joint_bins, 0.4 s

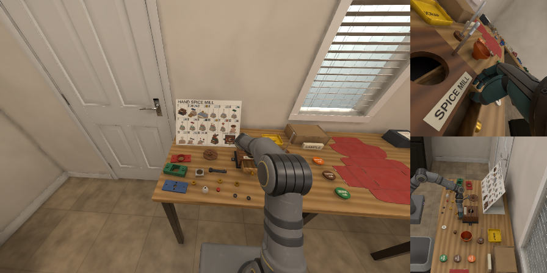R joints -2 30 2 94 -49 67 116, 514 -99 56, 1 -10 -99, 3 -99 10, 16, tips 12 25 104, 20 54 105, 5 53 105. Torso joints 507. Base. Camera 26 164 631, 78 5 -63, 6 -100 0

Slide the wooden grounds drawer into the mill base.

129 113 130 136 135 132 122 52 129 128 128 128 128 128 128 128 128 128 128 128 128
